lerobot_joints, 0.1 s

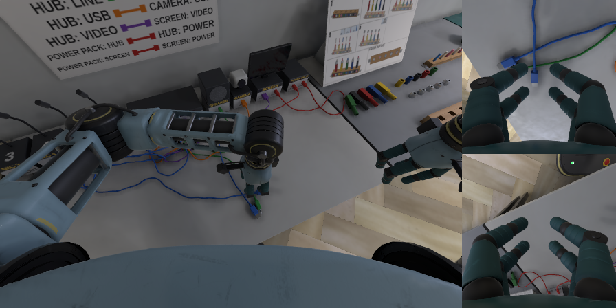R joints 62 111 -58 139 100 -86 -60, 290 -372 190, 1 0 -100, 0 100 0, 27, tips 18 -21 131, 19 22 131, -19 22 131, -19 -22 131. L joints 70 8 -87 109 -109 96 109, 307 -60 87, 0 0 -100, 99 16 0, 27, tips 18 21 131, 19 -22 131, -19 -22 131, -19 22 131. Torso joints 668. Base. Head 0 60. Camera 119 -2 571, 50 0 -87, 0 -100 0
{"right_j1.pos": 62.4, "right_j2.pos": 111.1, "right_j3.pos": -58.2, "right_j4.pos": 139.0, "right_j5.pos": 100.5, "right_j6.pos": -86.1, "right_j7.pos": -59.6, "right_grip.pos": 24, "right_thumb_x.pos": 18.5, "right_thumb_y.pos": -21.3, "right_thumb_z.pos": 130.9, "right_index_x.pos": 18.6, "right_index_y.pos": 21.9, "right_index_z.pos": 131.0, "right_middle_x.pos": -18.6, "right_middle_y.pos": 21.6, "right_middle_z.pos": 130.7, "right_ring_x.pos": -18.6, "right_ring_y.pos": -21.6, "right_ring_z.pos": 130.9, "left_j1.pos": 70.0, "left_j2.pos": 7.7, "left_j3.pos": -87.1, "left_j4.pos": 108.7, "left_j5.pos": -108.6, "left_j6.pos": 96.4, "left_j7.pos": 108.6, "left_grip.pos": 24, "left_thumb_x.pos": 18.5, "left_thumb_y.pos": 21.2, "left_thumb_z.pos": 131.0, "left_index_x.pos": 18.6, "left_index_y.pos": -21.6, "left_index_z.pos": 130.8, "left_middle_x.pos": -18.6, "left_middle_y.pos": -21.6, "left_middle_z.pos": 131.1, "left_ring_x.pos": -18.6, "left_ring_y.pos": 21.9, "left_ring_z.pos": 130.9, "t1.pos": 667.9, "forward.pos": 0.0, "left.pos": 0.0, "turn_left.pos": 0.0, "pan.pos": -0.1, "tilt.pos": 60.1}

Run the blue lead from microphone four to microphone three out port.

{"right_j1.pos": 62.4, "right_j2.pos": 111.1, "right_j3.pos": -58.2, "right_j4.pos": 139.0, "right_j5.pos": 100.5, "right_j6.pos": -86.1, "right_j7.pos": -59.5, "right_grip.pos": 24, "right_thumb_x.pos": 18.5, "right_thumb_y.pos": -22.1, "right_thumb_z.pos": 130.8, "right_index_x.pos": 18.6, "right_index_y.pos": 22.2, "right_index_z.pos": 130.9, "right_middle_x.pos": -18.6, "right_middle_y.pos": 21.6, "right_middle_z.pos": 130.7, "right_ring_x.pos": -18.6, "right_ring_y.pos": -22.1, "right_ring_z.pos": 131.0, "left_j1.pos": 68.1, "left_j2.pos": 4.8, "left_j3.pos": -89.7, "left_j4.pos": 105.6, "left_j5.pos": -111.6, "left_j6.pos": 94.0, "left_j7.pos": 109.5, "left_grip.pos": 24, "left_thumb_x.pos": 18.5, "left_thumb_y.pos": 21.1, "left_thumb_z.pos": 131.0, "left_index_x.pos": 18.6, "left_index_y.pos": -20.9, "left_index_z.pos": 131.1, "left_middle_x.pos": -18.6, "left_middle_y.pos": -21.7, "left_middle_z.pos": 131.1, "left_ring_x.pos": -18.6, "left_ring_y.pos": 21.9, "left_ring_z.pos": 130.9, "t1.pos": 668.0, "forward.pos": 0.0, "left.pos": 0.0, "turn_left.pos": 0.0, "pan.pos": -0.1, "tilt.pos": 60.0}
